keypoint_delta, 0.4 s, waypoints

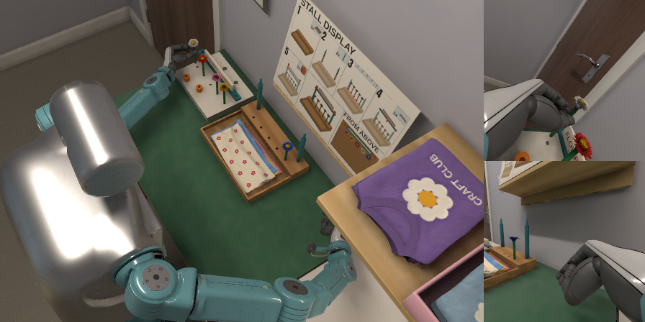R 273 1322 596, -33 67 67, 64 -37 68, 0, tips 21 44 80, 18 47 124, 6 44 75. L -158 1280 1215, 83 19 52, 53 0 -85, 4, tips 16 -37 125, 22 -55 126, 4 -56 125. Base. Camera 1399, 1 86 51, 100 -2 0

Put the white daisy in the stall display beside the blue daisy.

R500500500t500500500i500500500m500500500 L491484457500501502505501494t500491497i499505498m500502499 B500500500
